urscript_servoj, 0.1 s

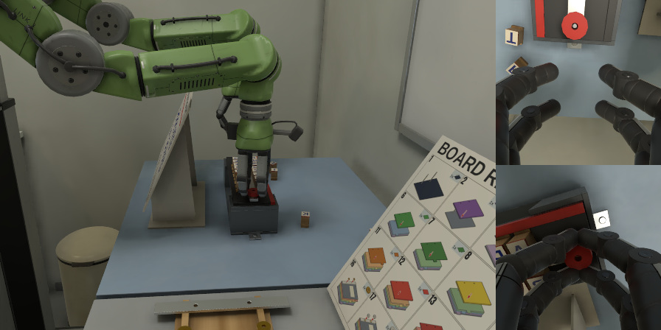R joints -10 -11 44 63 140 118 -104, 475 -125 92, 0 0 -100, -26 -97 0, 0, tips 18 -6 147, 18 6 146, -18 6 146, -18 -6 146. L joints -5 -23 70 48 39 -118 46, 469 166 131, -1 0 -100, -100 -4 1, 33, tips 19 24 146, 18 -25 147, -18 -24 146, -18 24 147. Torso joints 829. Base. Camera 374 -883 434, 11 93 -36, 99 -11 2
servoj([-0.1828, -0.1833, 0.7598, 1.1001, 2.4452, 2.0598, -1.8233]) # right
rq_move(255) # right
set_thumb([0.018, -0.006, 0.147]) # right
set_index([0.018, 0.006, 0.146]) # right
set_middle([-0.018, 0.006, 0.146]) # right
set_ring([-0.018, -0.006, 0.146]) # right
servoj([-0.0828, -0.3961, 1.2208, 0.8369, 0.6883, -2.0509, 0.8091]) # left
rq_move(188) # left
set_thumb([0.019, 0.024, 0.146]) # left
set_index([0.018, -0.025, 0.147]) # left
set_middle([-0.018, -0.024, 0.146]) # left
set_ring([-0.018, 0.024, 0.147]) # left
set_torso([0.829])
set_base([0.000, 0.000, 0.0000])

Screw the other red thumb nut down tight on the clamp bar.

servoj([-0.1826, -0.1565, 0.7046, 1.1428, 2.4313, 2.0856, -1.3331]) # right
set_thumb([0.019, 0.004, 0.142]) # right
set_index([0.018, -0.008, 0.140]) # right
set_middle([-0.018, -0.008, 0.140]) # right
set_ring([-0.018, 0.006, 0.141]) # right
set_index([0.018, -0.026, 0.146]) # left
